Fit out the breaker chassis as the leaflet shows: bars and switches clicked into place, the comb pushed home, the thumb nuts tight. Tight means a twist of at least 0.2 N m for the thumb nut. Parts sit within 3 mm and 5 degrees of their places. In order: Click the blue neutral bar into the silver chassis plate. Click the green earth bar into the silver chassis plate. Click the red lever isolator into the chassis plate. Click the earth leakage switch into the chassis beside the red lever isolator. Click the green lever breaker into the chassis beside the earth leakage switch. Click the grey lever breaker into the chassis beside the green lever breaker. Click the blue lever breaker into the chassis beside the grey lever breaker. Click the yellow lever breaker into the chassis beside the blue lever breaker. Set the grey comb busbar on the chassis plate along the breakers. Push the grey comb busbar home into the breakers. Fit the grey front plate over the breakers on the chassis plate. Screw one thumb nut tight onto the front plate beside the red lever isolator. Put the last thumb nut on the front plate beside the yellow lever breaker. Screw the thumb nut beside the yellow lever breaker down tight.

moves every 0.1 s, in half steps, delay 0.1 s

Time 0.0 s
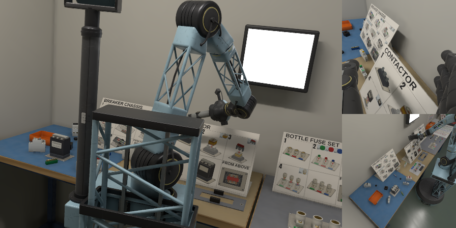C513 R548591645450539577582493556152t500408676i530590678m500590678r470590678e520485534

hold
R500498500497502495500
R499494498491502489500
R495488495482504481500
R495486495478506473500
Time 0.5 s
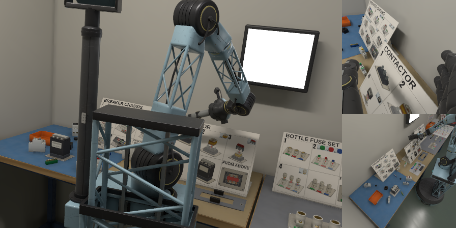C513 R548590645453544576582492556152t500408676i530590678m500590678r470590678e518484532

R495484496477506469500
R495484495475506468500
R495484495473506468500
R495484495474506466500
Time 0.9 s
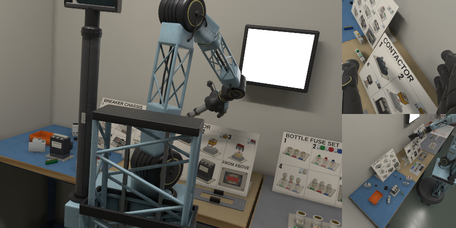C513 R547588644467565569582484555152t500408676i530590678m500590678r470590678e506482523

R494484498476506467500
R496484499476506467500
R494484498475506468500
R494482498476504467500
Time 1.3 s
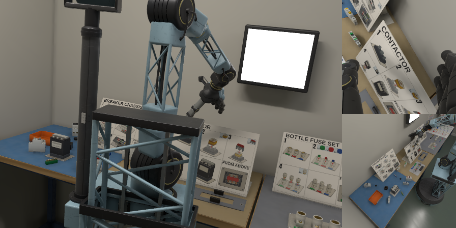C513 R547585643487581557579474555152t500408676i530590678m500590678r470590678e497482516

R496484499479504469500
R498484501482502474500
R499490502486482474500
R499494502492452467500
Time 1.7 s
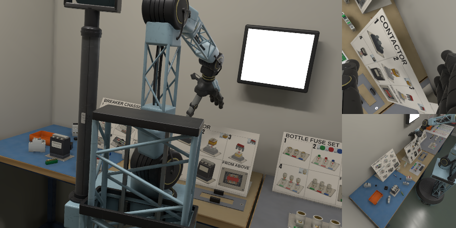C513 R546582643504589545574467558152t500408676i530590678m500590678r470590678e493482514

R501500498493430463500
R501500498494422461500
R500502500494422461500
R500502500494424461500
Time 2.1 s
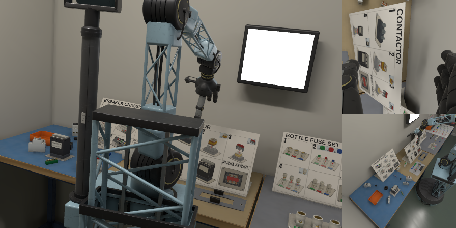C513 R546582643506589544527456586152t500408676i530590678m500590678r470590678e494482514

R500500500494424461500
R500500500494422461500
R500500500494422461500
R501500498494422461500
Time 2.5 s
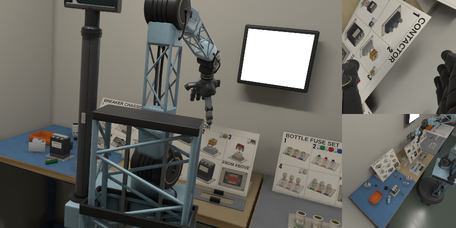C513 R546582643506589544466460585152t500408676i530590678m500590678r470590678e495482513

R500500500493422463500
R500500500493424463500
R500500500496424462500
R500500500496422462500
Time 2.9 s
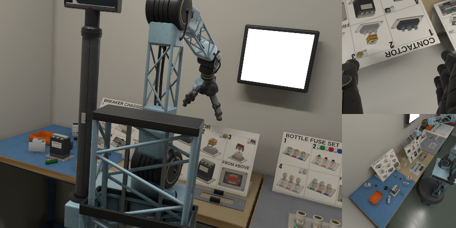C513 R546582643506590544422477558152t500408676i530590678m500590678r470590678e496482513

R500500500494422461500
R502500501494422461500
R500500500494422461500
R500500500494422461500
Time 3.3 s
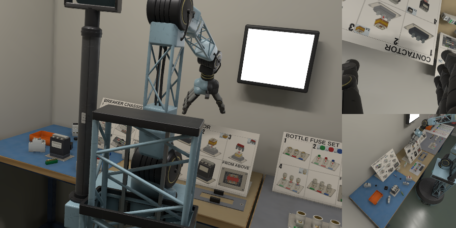C513 R546582643506590544400507500152t500408676i530590678m500590678r470590678e497482512

R500500500494424461500
R500500500496424462500
R500498500496424462500
R501492504494446469500
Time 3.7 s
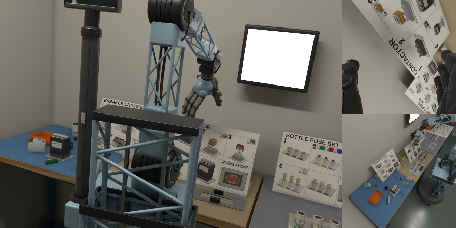C513 R546582643506589544420531448152t500408676i530590678m500590678r470590678e497482512

R502484509493474479500
R501476513492490485500
R501472513491494487500
R501476513492496490500
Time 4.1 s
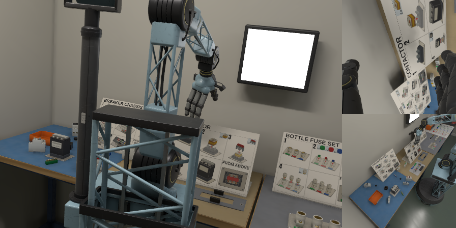C513 R547578644511591541438538431152t500408676i530590678m500590678r470590678e498482513

R502482507494496492500
R501490502
hold
hold
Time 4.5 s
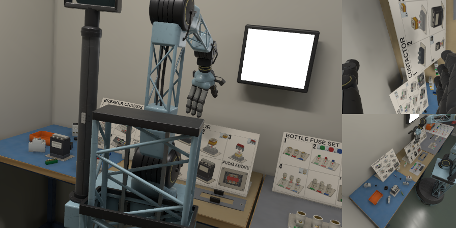C513 R547575646514592538442539428152t500408676i530590678m500590678r470590678e498482514

B500500499
B500500495
B500500488
B500500479
R502500501 B500500471
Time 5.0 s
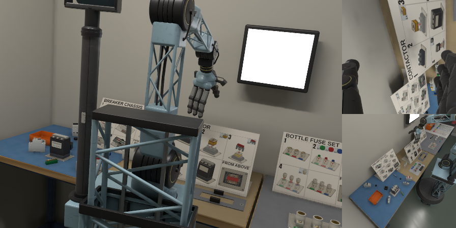C513 R550575645515591538440539430152t500408676i530590678m500590678r470590678e498482514

B500500464
B500500457
R502500499 B500500451
B500500445
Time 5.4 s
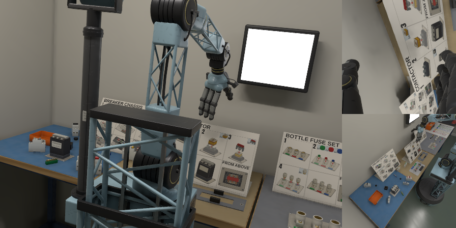C513 R565575638519591536433539437152t500408676i530590678m500590678r470590678e500482514

B500500439
B500500433
B500500429
B500500425
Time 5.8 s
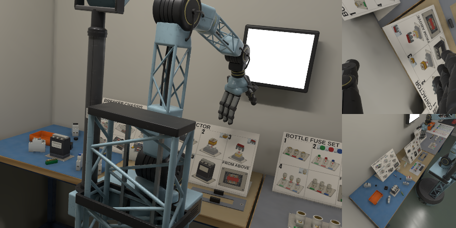C513 R586575625524591533424539448152t500408676i530590678m500590678r470590678e502482513

B500500422
R501500498 B500500419
B500500418
B500500416
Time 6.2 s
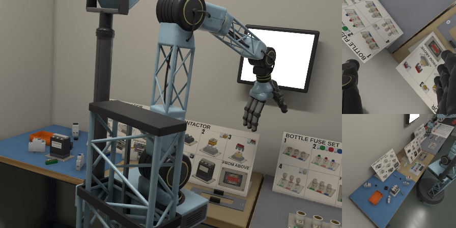C513 R611575602530591526414538466152t500408676i530590678m500590678r470590678e505482511

B500500416
B500500416
B500500418
B500500419
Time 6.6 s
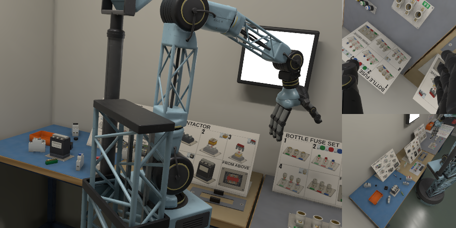C513 R634575568536591517408538490152t500408676i530590678m500590678r470590678e507482509

B500500422
B500500425
B500500429
B500500433
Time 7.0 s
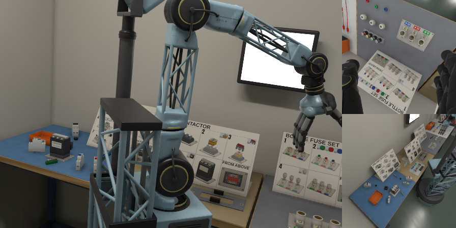C513 R645575536539591509408538510152t500408676i530590678m500590678r470590678e508482506

B500500439
B500500444
R499500502 B500500451
B500500457
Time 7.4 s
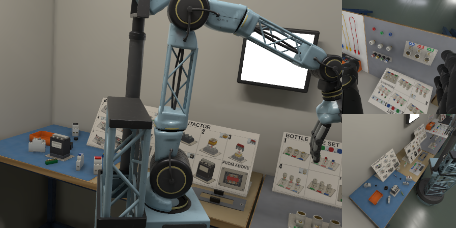C513 R649575509540591502411538526152t500408676i530590678m500590678r470590678e509482504

B500500464
B500500471
B500500479
R499498502 B500500487
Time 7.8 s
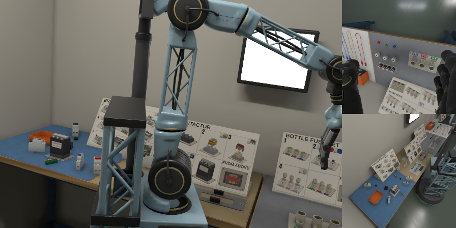C513 R649575494540591498414538534152t500408676i530590678m500590678r470590678e509482502

R501498504
B495500499
B487500501
R496500499 B476500500
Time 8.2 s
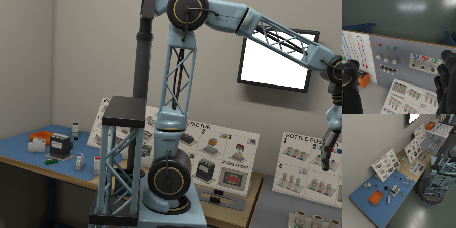C513 R648575493540592497415538536152t500408676i530590678m500590678r470590678e509482502

R496498499500500500500 B467500500
B457500500
B450500501
B442500501
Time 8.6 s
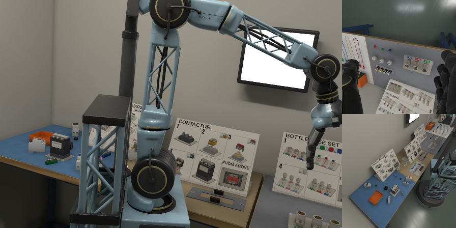C513 R634575491540592497415538536152t500408676i530590678m500590678r470590678e497482501

B437500501
R498500499 B432500500
B429500500
B426500500
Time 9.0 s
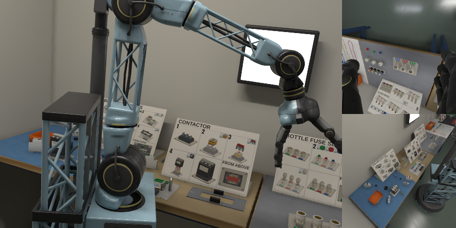C513 R611575490540592497415538535152t500408676i530590678m500590678r470590678e471482499

B426500501
B428500501
B431500500
B434500500
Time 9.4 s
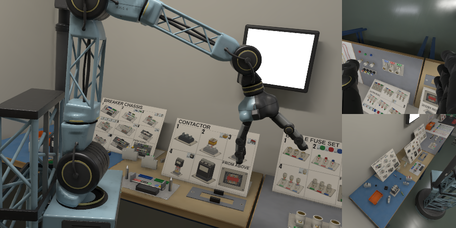C513 R581575488540592498415538535152t500408676i530590678m500590678r470590678e441482497

B439500500
B446500501
B454500500
B462500500
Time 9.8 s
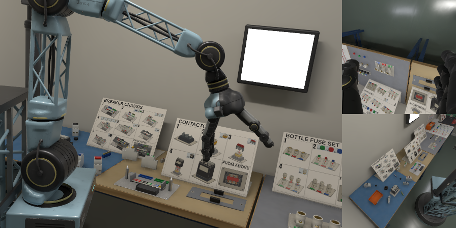C513 R555575486540592498415538535152t500408676i530590678m500590678r470590678e416482495

B472500500
B482500500
B492500501
B498500505
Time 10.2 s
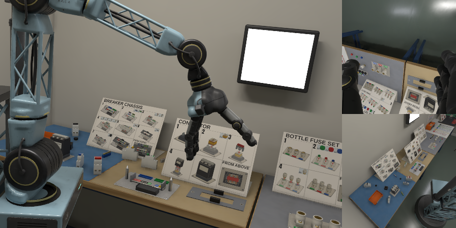C513 R543575485540592498415538535152t500408676i530590678m500590678r470590678e404482494

B500500514
B500500525
B500500537
R499500502 B500500547
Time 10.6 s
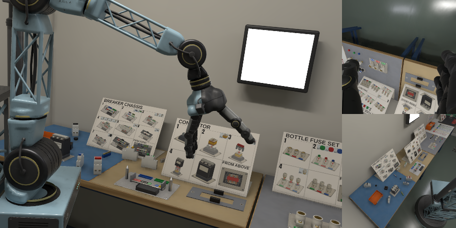C513 R543575493540592500413538531152t500408676i530590678m500590678r470590678e403482495

B500500556
R499500504 B500500563
B500500569
B500500574
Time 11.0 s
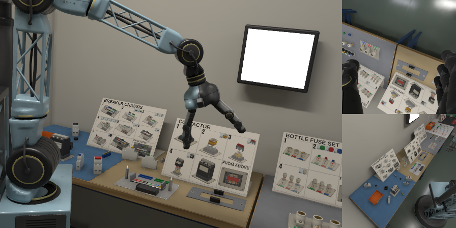C513 R541575519540592506409538516152t500408676i530590678m500590678r470590678e403482497

B500500578
B500500579
B500500579
B500500577
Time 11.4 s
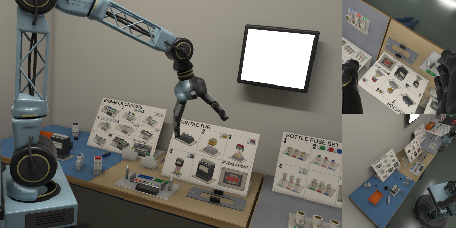C513 R533575547538592514408538499152t500408676i530590678m500590678r470590678e401482500

B500500573
B500500567
B500500560
B500500553
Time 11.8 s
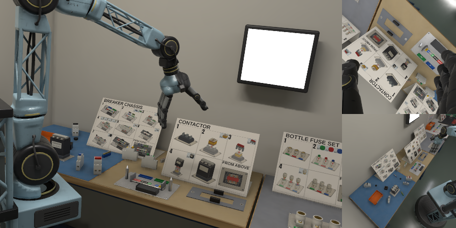C513 R516575579534592522410538477152t500408676i530590678m500590678r470590678e400482502

B500500543
R501498498 B500500533
B500500522
R502500499 B500500511
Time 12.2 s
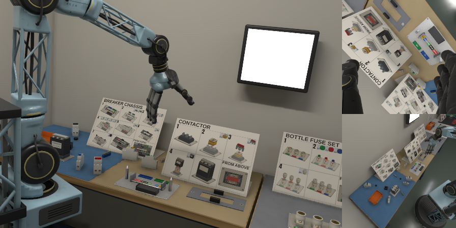C513 R506575593531592525414538467152t500408676i530590678m500590678r470590678e398482504

R503500497
hold
R501500498
hold
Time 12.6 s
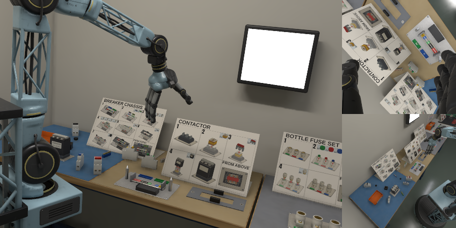C513 R505575594531592526414538466152t500408676i530590678m500590678r470590678e398482504

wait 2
Ri500501499r500501499
Ri500509496r500509496
Ri500517491r500517491
Ri500524487r500524487
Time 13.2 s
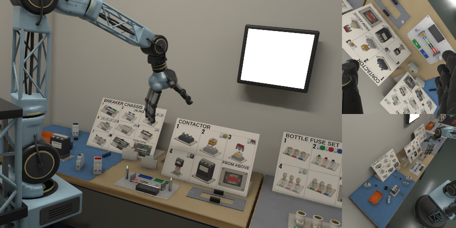C513 R505575594531592526414538466152t500408676i530592677m500590678r470592677e398482504

Ri500519488r500519488
Ri500516489r500516489
Ri500512490r500512490
Ri500508493r500509493
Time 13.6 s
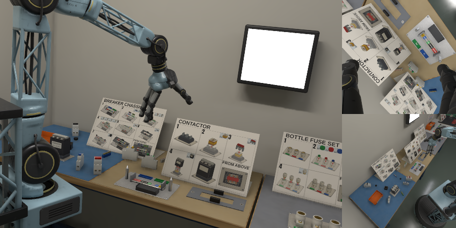C513 R505575594531592526414538466152t500407676i530618663m500590678r470618663e398482504

Ri500505496
R494504507500498500500t500503500m500498500
R477514525500494500500t500506500m500494500
R459526545498490499500t500509500m500491500
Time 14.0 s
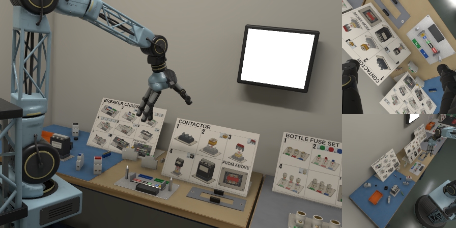C513 R504576595530592526414538465152t500409676i530625657m500589678r470625657e398482504

R441536563498486501500t500510500m500490500
R432544575498484501500t500510499m500490499
R429548578499484502500t500509499m500489499
R427550578500484500500t500507500m500489500
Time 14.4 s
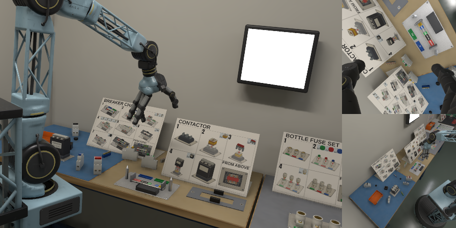C513 R492584608527592528418537457132t500421676i530624657m500576678r470625657e400482506

R428552576500482500500t500506500m500489500
R430554576498482501500t500506500m500489500
R431556577499482502500t500507500m500495500
R432558575499484502500t500508500m500495500
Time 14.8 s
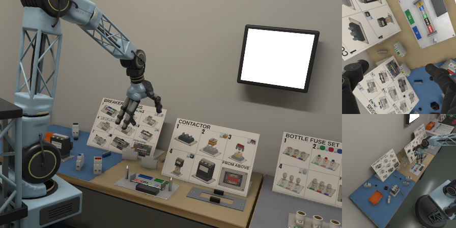C513 R477594624524593529424536447112t500428676i530624657m500563678r470625657e404482513

R431558572500484500500t500508500m500496500
R433560573498484499500m500499500
R433564573494484498500t500505500i500498502m500487500r500498502
R435566571490486497500t500498500i500501500m500499500r500501500
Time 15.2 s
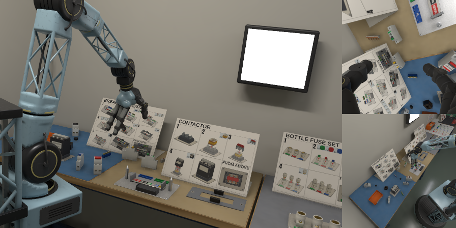C513 R465605637521593531429536439101t500435676i530624657m500560678r470625657e410484523

R434566573486486496500t500500499
R435566571483486495500t500503500
R435568571479488494500
R436570570473490493500
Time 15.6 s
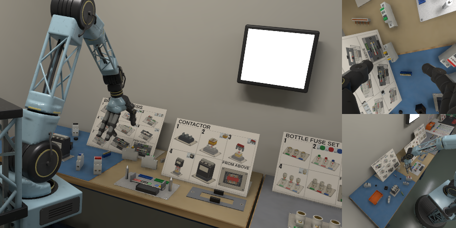C513 R450621654521595522438530427098t500436676i530624657m500558678r470625657e416489542

R438568568471490492500t500502500
R443566565469490492500
R446564560469492492500
R449562557467494491500
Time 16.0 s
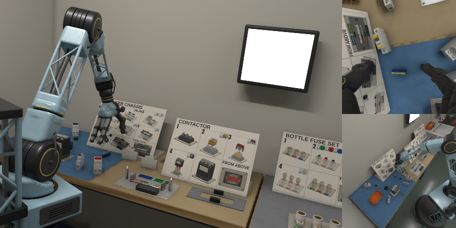C513 R437634667525597502445516418096t500439676i530624658m500558678r470624657e418500566

R455556552471494492500
R461548545475494493500e475574591
R471536531481496495500
R477526523485496496500
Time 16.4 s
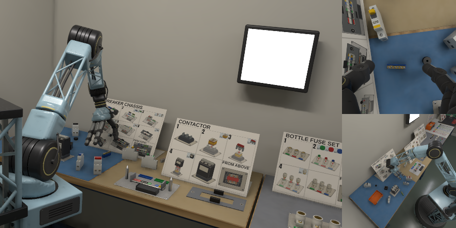C513 R429645677530594484449502414096t500439676i530624658m500558678r470624657e415516589

R489514511492498498500
hold
hold
hold
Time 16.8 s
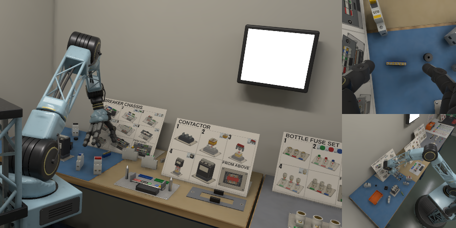C513 R426648679531593479449498414096t500439676i530624658m500558678r470624657e413522595

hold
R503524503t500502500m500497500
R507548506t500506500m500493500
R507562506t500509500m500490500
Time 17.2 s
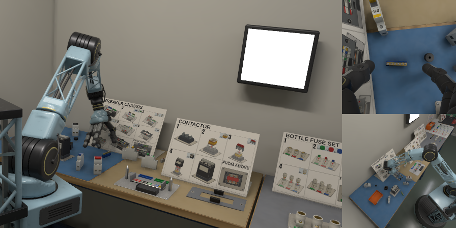C513 R427651679531593479449498414095t500439676i530624658m500557678r470624657e413523596

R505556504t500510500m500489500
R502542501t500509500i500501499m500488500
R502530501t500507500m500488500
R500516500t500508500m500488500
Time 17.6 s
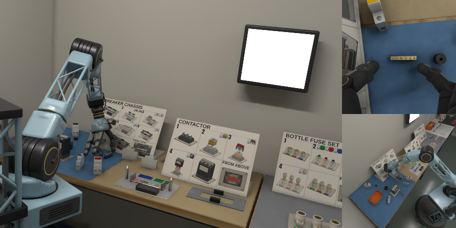C513 R428662680531593479449498414072t500449676i530624658m500544678r470624657e414529601

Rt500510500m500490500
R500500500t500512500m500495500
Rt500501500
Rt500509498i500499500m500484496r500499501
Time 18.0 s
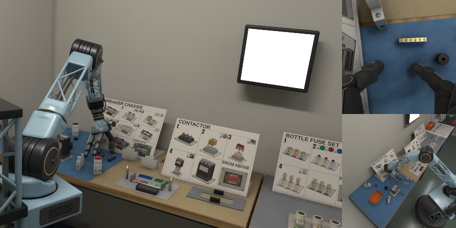C513 R428663680531593479449498414051t500459676i530623658m500534678r470624657e414530601

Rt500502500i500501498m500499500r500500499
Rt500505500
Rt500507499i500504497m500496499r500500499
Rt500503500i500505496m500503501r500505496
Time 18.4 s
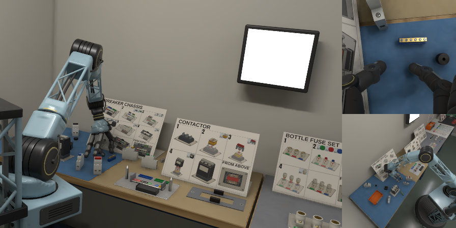C513 R428663680531593479449498414044t500463676i530619662m500530677r470621660e414530601

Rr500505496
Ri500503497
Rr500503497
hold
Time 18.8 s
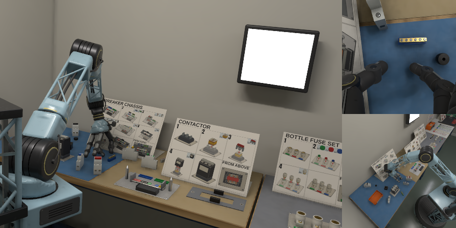C513 R428663680531593479449498414043t500466676i530623659m500532678r470624658e414530601

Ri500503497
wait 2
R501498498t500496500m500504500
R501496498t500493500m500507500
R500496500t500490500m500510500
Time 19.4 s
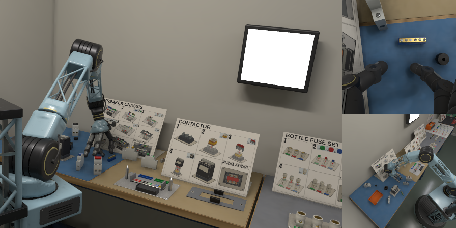C513 R428663680531593479449498414044t500465676i530622659m500533678r470625657e414530601

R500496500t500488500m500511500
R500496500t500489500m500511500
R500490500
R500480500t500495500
